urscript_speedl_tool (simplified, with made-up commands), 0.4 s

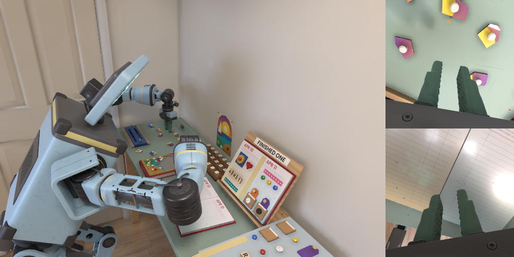R -6 686 885, 0 100 0, 83 0 -55, 21. L -141 698 1483, -1 100 0, 70 0 -72, 21. Base. Camera 769, 0 42 91, 100 -1 0

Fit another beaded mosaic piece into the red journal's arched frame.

right: speedl(in_tool([0.000, 0.000, 0.000, 0.00, 0.00, 0.00]), a=5)
right: rq_move(207)
left: speedl(in_tool([0.173, -0.143, 0.017, -0.01, -0.02, -0.71]), a=5)
left: rq_move(207)
set_base([0.000, 0.000, 0.000])
